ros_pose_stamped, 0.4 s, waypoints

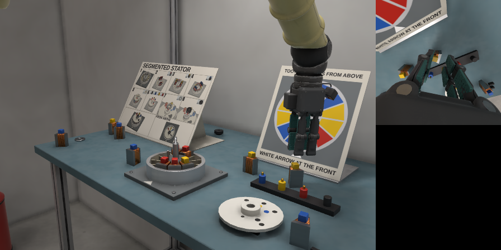R 831 -487 109, 0 1 -100, -65 -76 0, 30. Base. Camera 92 -854 368, 67 70 -26, 72 -69 0
pose: {position: {x: 0.8313, y: -0.4874, z: 0.1093}, orientation: {x: -0.938, y: 0.347, z: 0.001, w: 0.002}}
gripper: {position: 0.0297}
base: {forward: 0.0000, left: 0.0000, turn_left: 0.000}

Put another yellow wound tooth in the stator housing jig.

pose: {position: {x: 0.8413, y: -0.4852, z: 0.0652}, orientation: {x: -0.940, y: 0.342, z: -0.001, w: 0.000}}
base: {forward: 0.0001, left: 0.0000, turn_left: 0.000}
